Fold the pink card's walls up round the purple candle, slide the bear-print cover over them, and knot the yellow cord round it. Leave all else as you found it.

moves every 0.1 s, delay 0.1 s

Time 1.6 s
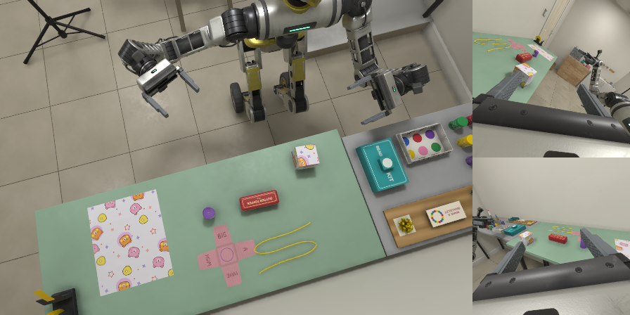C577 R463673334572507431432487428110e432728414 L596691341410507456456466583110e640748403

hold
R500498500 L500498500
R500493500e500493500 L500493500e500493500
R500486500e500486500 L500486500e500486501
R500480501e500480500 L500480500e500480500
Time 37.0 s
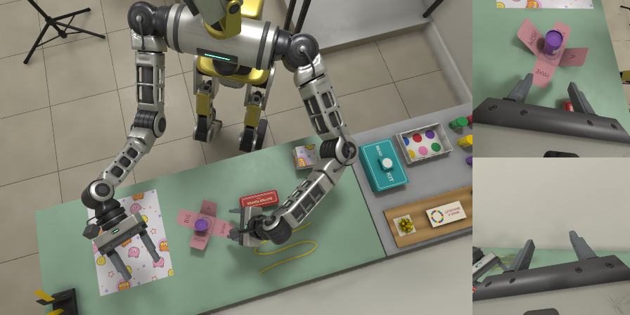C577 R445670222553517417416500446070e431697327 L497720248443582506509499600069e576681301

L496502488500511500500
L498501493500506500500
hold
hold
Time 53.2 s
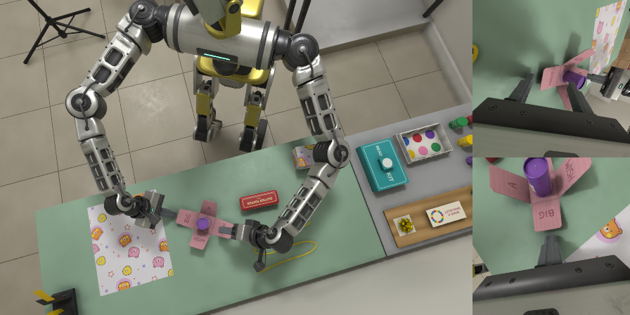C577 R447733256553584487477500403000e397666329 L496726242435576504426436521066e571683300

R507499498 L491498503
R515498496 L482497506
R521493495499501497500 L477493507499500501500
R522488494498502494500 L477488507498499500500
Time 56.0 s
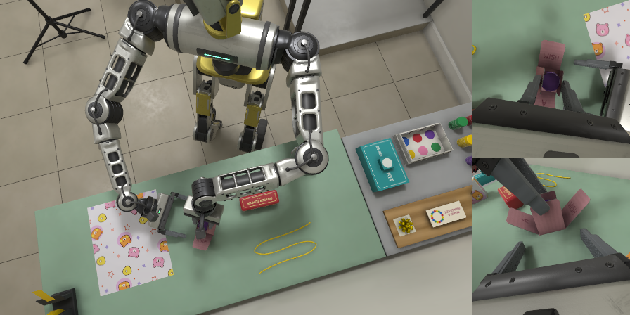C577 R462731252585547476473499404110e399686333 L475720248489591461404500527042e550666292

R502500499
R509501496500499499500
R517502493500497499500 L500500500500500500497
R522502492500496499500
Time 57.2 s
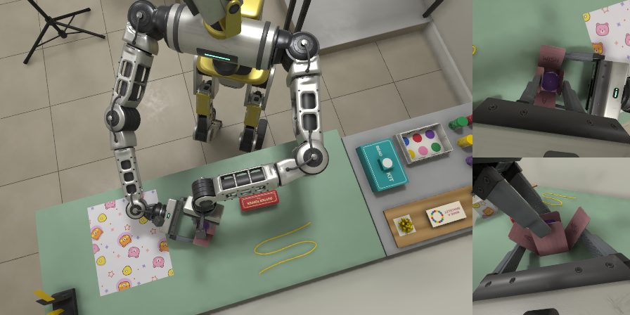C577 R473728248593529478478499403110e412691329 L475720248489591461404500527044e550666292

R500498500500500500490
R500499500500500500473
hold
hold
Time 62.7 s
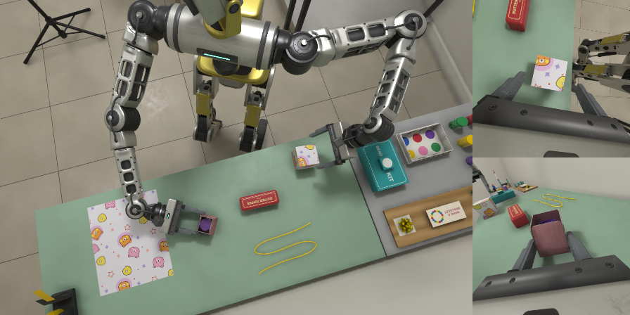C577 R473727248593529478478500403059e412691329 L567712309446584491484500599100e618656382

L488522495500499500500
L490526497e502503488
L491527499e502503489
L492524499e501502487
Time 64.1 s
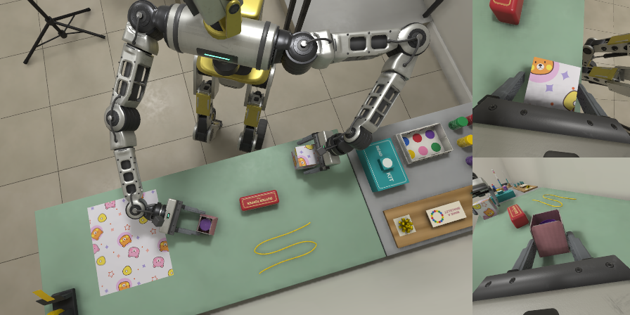C577 R473727248593529478477500403059e412691329 L561727307446584491483500599087e619657373

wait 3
L500500500500500500496
hold
L500500500500500500496
L500500500500500500496
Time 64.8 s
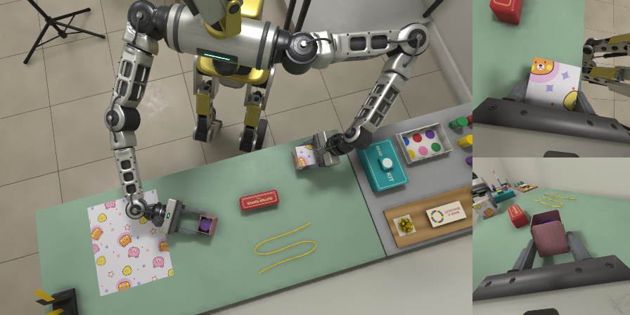C577 R473727248593529478477500403059e412691329 L561727307446584491483500599070e619657373

hold
L500500500500500500496
L500500500500500500505
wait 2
R499489501 L499487499
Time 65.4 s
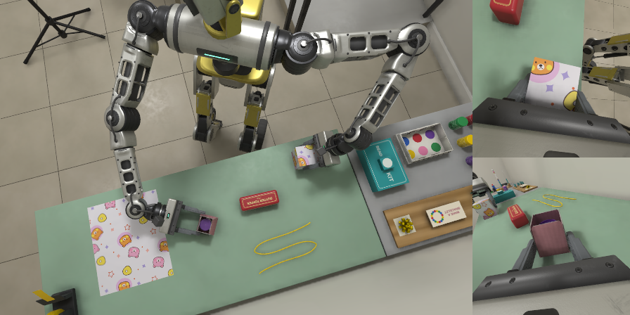C577 R473727248593529478477500403059e412691329 L561727307446584491483500599069e619657373

R495477502 L495475497500501500500
R483472507500501500500e470486508 L480473489500503501500
R472475512 L465478480500505502500
R469478513 L457481474500505502500
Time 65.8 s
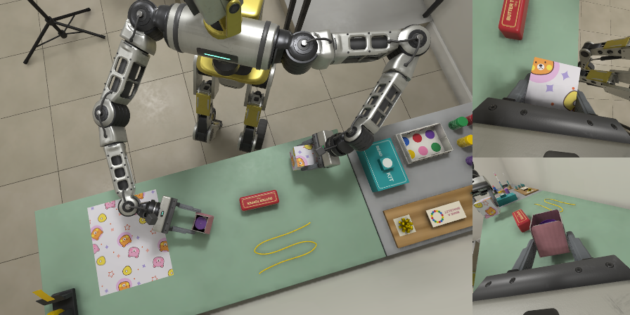C577 R468718250593529477476500403059e404687331 L555718303445583492486500599069e620657371

R475481511 L455483473500505503500
R486488507500500500500 L455484474499506503500
L455485474499506503500
R500500500 L455484474500505503500
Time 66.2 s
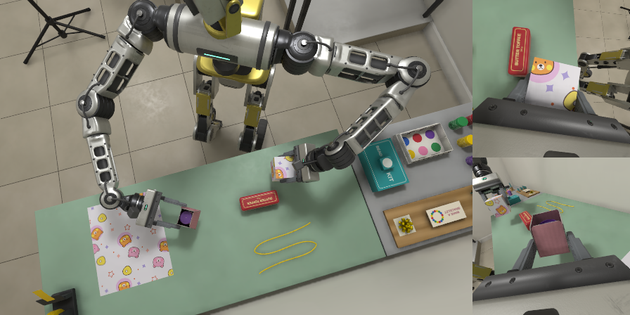C577 R459712254593529477476500403060e393683336 L536711292442581497494500600069e618660349

L456484473500505503500
L456484474499505503500e475498451
L455484474499506503500
L455484474500506502500
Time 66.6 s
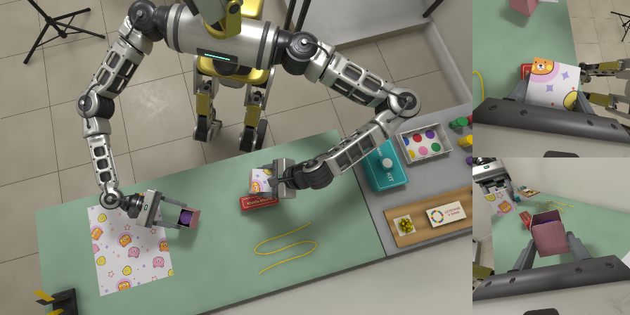C577 R459712254593529477476500403060e393683336 L517704280439579502502500600069e609661327

L456484474500505502500
L456484474500505503500
L456484474500505503500
L455484474500505503500
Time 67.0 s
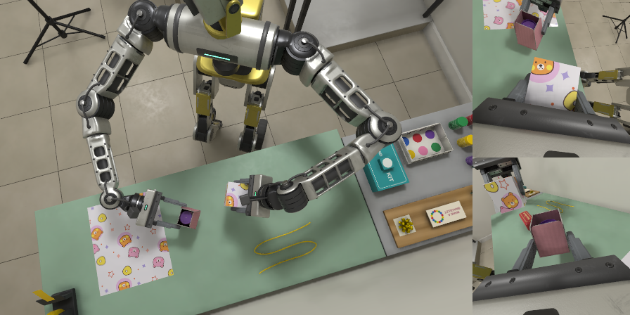C577 R459712254593529477476500403060e393683336 L498697269436577508511499599069e593659309

L455484474499506503500
L456484474500506503500
L458485475500505502500e449492481
L463487479500504502500
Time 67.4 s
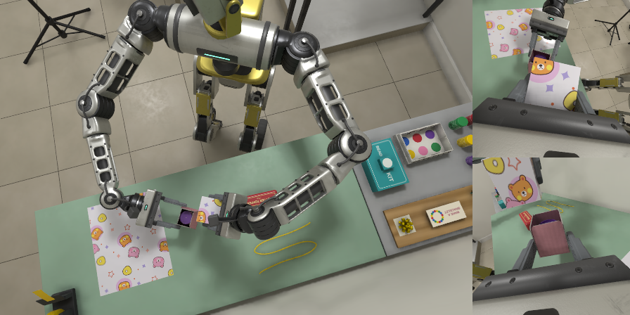C577 R459712254593529477476500403060e393683336 L479691257434574514520499598069e573658297

L472490483500503502500
L485495490
hold
hold
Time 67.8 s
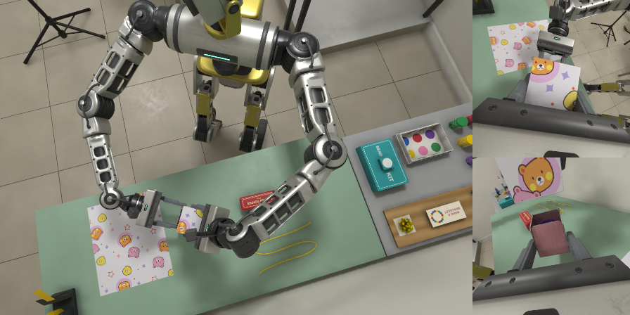C577 R459712254593529477476500403060e393683336 L469687252434573517524499597069e557656292

hold
hold
B503500507
B508500520
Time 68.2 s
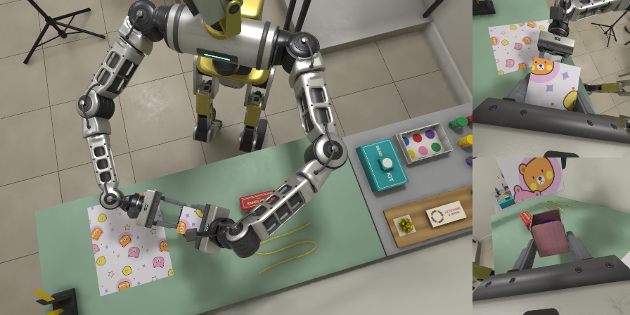C577 R459712254593529477476500403060e393683336 L469687251434573516523500597069e557656292

B514500535
R501501499 L502501499 B519501548
B523501558
R502500500 B526502566
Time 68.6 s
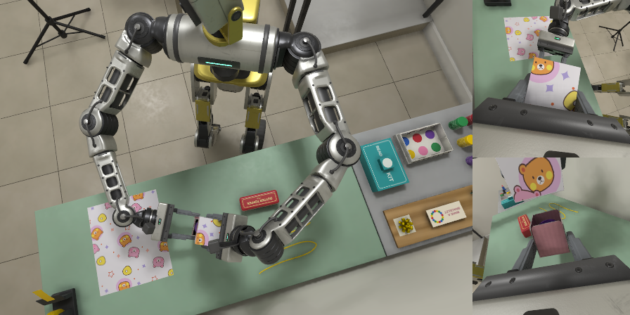C577 R474712245595529488488500401060e398684322 L484687243432573508512500599069e565656294

L501500500 B528502572
B528502575
B528502574
B527502570
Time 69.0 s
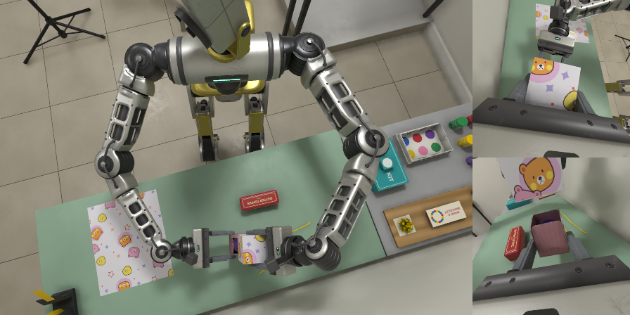C577 R505712232595529509509500400060e413684292 L515687233432573494491500600069e583656299

B525501563
B521501554
L499499500 B516501543
R499499500 L499499500 B511501530
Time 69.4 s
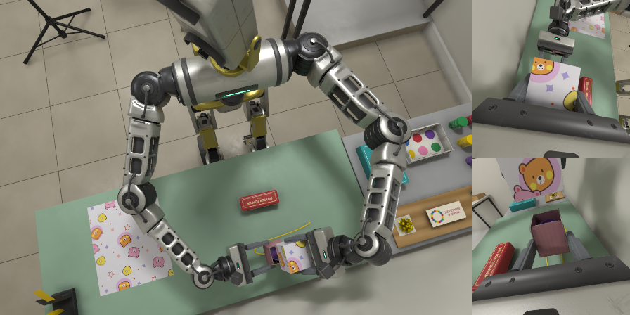C577 R532712226592529526527500404060e432684267 L542687229434573482473499596069e597656307

L498499500 B506500515
R498499499
L498500500
hold
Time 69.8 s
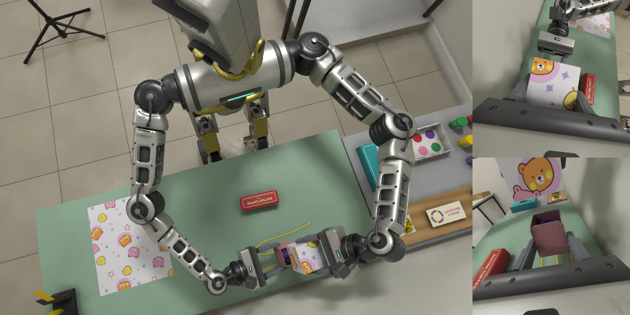C577 R537712226591529529531500405060e439683261 L547687229435573479469500595069e601656310

R500500501
hold
hold
L499500500500500499500
L493504498501500496500
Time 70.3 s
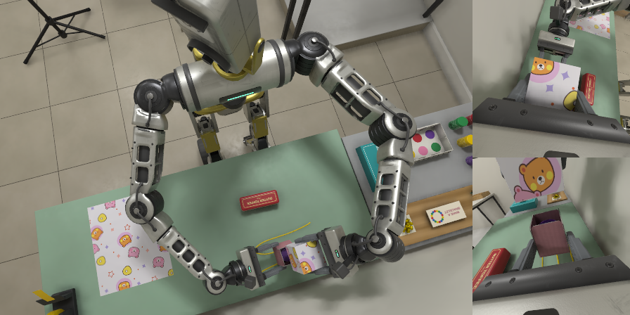C577 R537712226591529529530500405060e438684261 L547687229435573479469500595069e601656310

L486508496502500493500
L482512495503500490500
L483514495503500490500
L488514497502500492500
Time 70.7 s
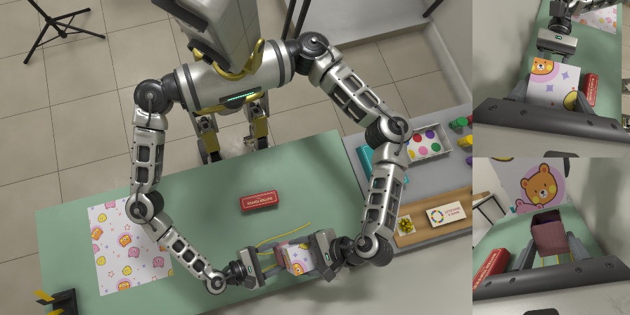C577 R537712226591529529530500405060e438684261 L541691227443581482469500595069e594654304

L495514498501500496500
L499514499
L499513500
L499508501
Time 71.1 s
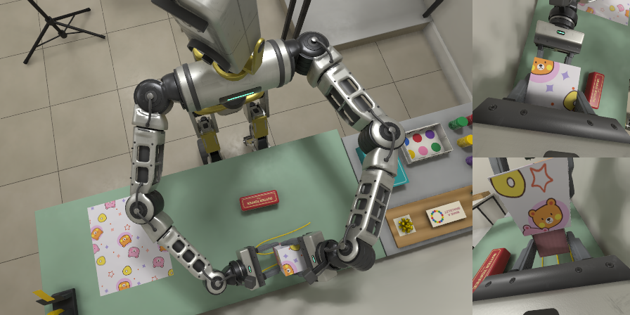C577 R537712226591529529531500405060e438684261 L539696226448584483469500595069e592655303

hold
hold
hold
R501511501 L501511500
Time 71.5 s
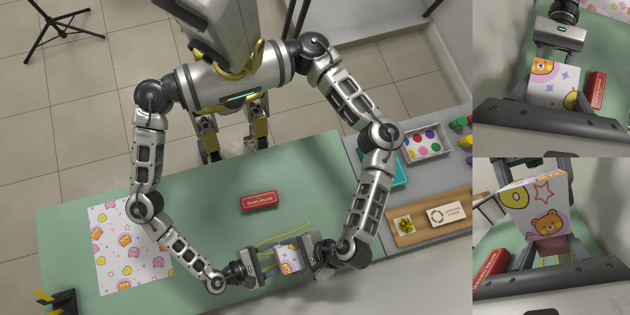C577 R537712226591529529531500405060e438684261 L539699226448584483469500595069e592656303

R502523502 L502523501
R502528502500499500500 L503528502500499500500
R502524501 L502524502
R501519501 L501520502
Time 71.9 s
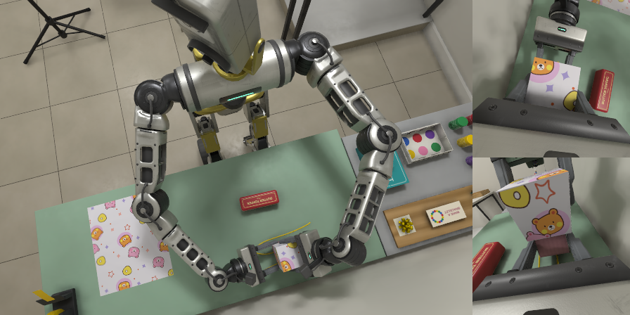C577 R538721226591529530531500405060e441687262 L540707227448584483469500595069e593660304

R500515501 L500515500
R500508500 L500508500
R500502500500500500521
R500500500
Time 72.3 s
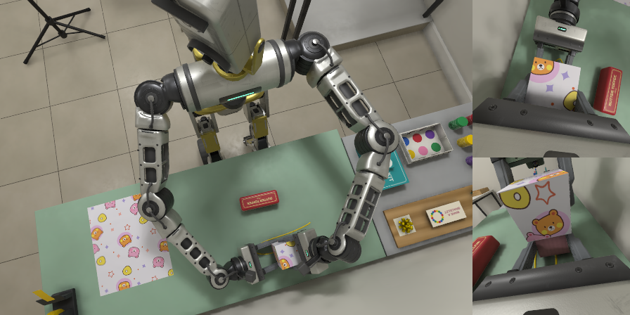C577 R538726227591529530531500405061e444690263 L540713227448584483469500595069e594663304

hold
hold
R499500500
R493498498
R486497495 L500501500
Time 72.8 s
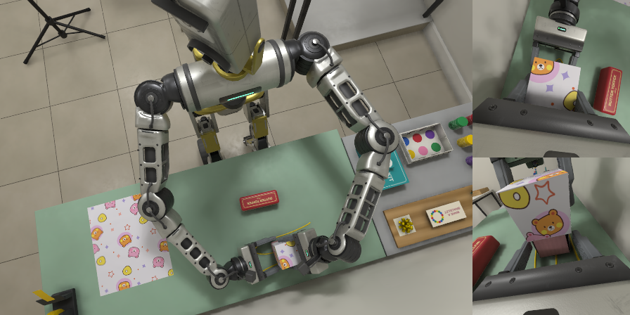C577 R538726227591529530531500405081e443690263 L540713227448584483469500595069e594663304

R482496494 L500509500
R483497495 L500518500
R490498497 L500523500
R497499499 L500522500
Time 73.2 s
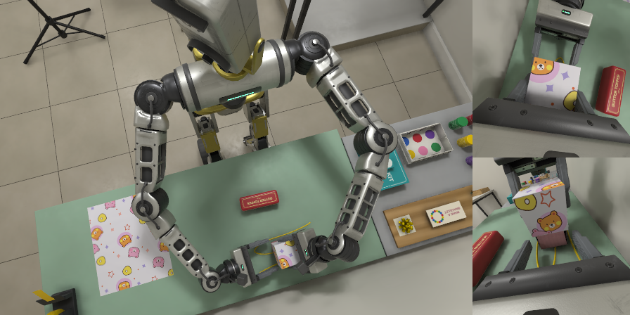C577 R531725224591529530531500405081e439689263 L540716227448584483469500595069e593665304

L500517500
L501512500
L500509500
L500508500
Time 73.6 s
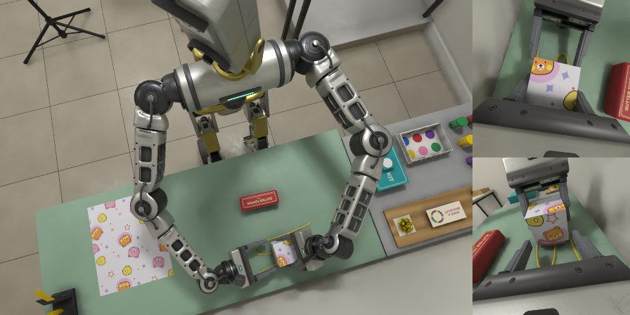C577 R531724224591529530531500405081e439689263 L540724227448584483469500595069e593669304

L500505500
hold
hold
R496494499 L502497501500500499522
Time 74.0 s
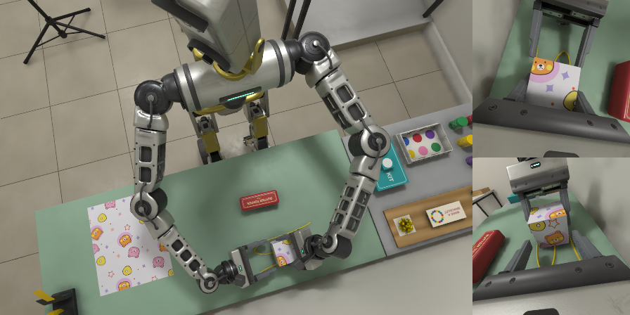C577 R531724224591529530531500405081e439689263 L540726227448584483469500595069e592670304

R492488497500500500460 L504491501
R491487495499501503460 L508478502500500500500
R494490494498501505460 L511467504500500501500
R497495493498501508480 L510462507499499504500
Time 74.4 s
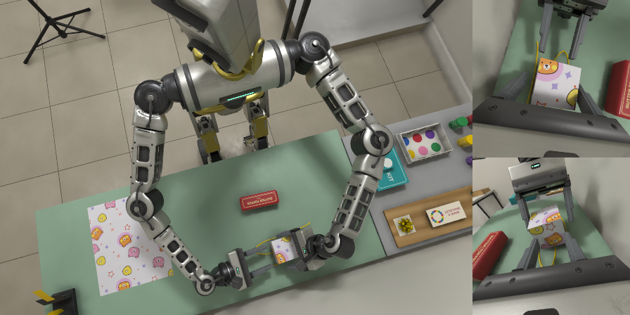C577 R528721223590531529531500405040e436687263 L541722228449584483469500595091e594668305

R499499492497501510500 L507463508498498508500
R500501491497502511500 L504472509496497512500e522497518
R500501491497502512500 L501481511495497515460e523505521
R500501491497502512500 L500489512494497516460
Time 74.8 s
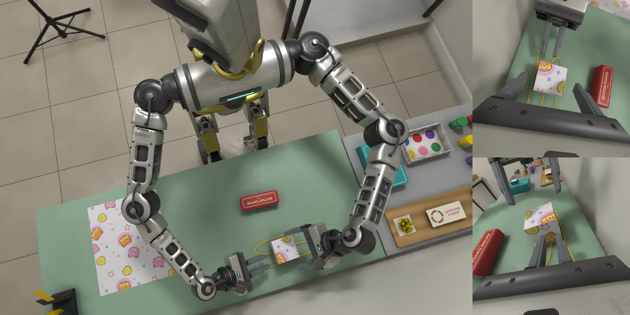C577 R527720220586544526529500404020e436681261 L545707231441577478466500594091e602663311

R500502491496502512500 L500492512494496516460
R500501491496502511500 L500494511494496516460
R500501492497502511500 L500496511494497516460
R500502491497502512500 L501498512493497516476
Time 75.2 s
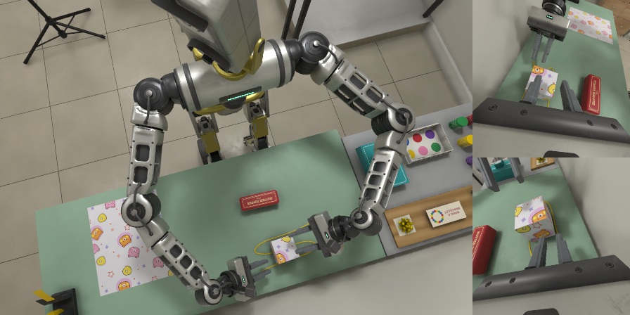C577 R527720216578559521526499404020e439675259 L545703236426559468461500592024e611670321

R500501491497502512500 L501499512493496516500
R499500492497502511500 L501499512493496516500
R499501493498502510500 L501499511493497516500
R499501493498501508500 L502498509493497513500
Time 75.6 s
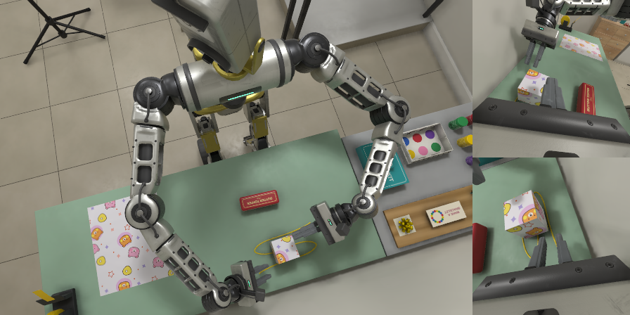C577 R527721212567572516524499403020e444669258 L545702241417537459456500590000e615680332

R500500495499501506500 L502498507495497510500
R499500497499501504500 L501498504
L500500502499500502500
hold
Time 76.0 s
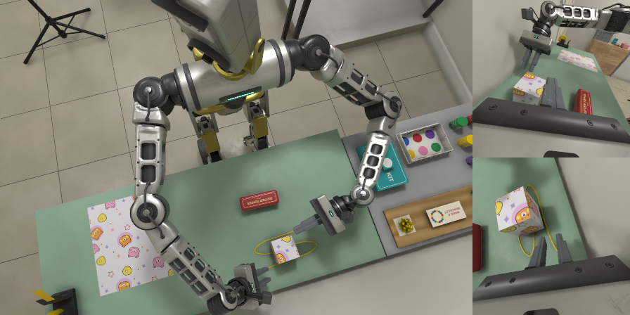C577 R527721210560579513522500402020e448667257 L546701244414521453452500588000e616687338

hold
R501512501
R501522501500501500500
R501524501
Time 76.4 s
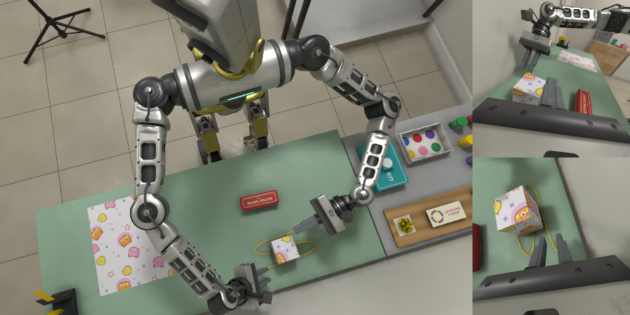C577 R527722210560579513522499402020e448667257 L546701244414521453452500588000e616687338

R500519500500501500500
R500516500
R500514501
R500508500
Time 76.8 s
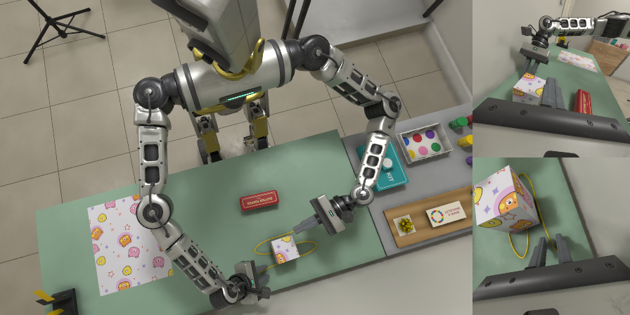C577 R527732210560579512521500402020e450673258 L546701244414521454453500588000e616687338

hold
hold
L500500499
R500504500500500500480
hold
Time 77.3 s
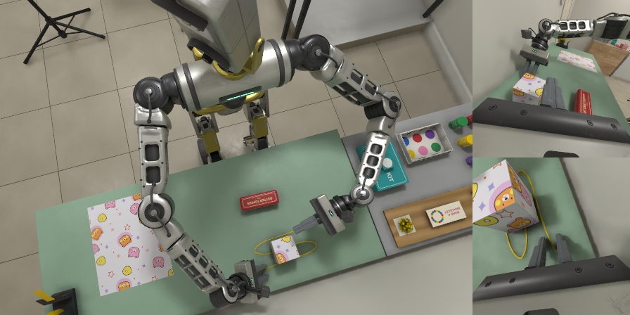C577 R527732210560579512521500402021e450673258 L545701244414521454453500588000e615687338

hold
hold
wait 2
R501500499
R501493498
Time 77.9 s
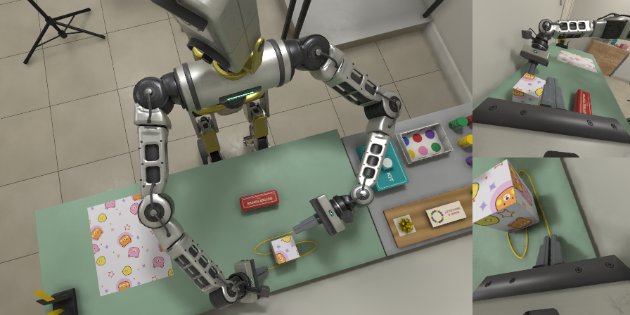C577 R527732211560579513521500402002e450673258 L545701244414521454453500588000e615687338

R500485499
R500481500
R500485500e498488498
hold
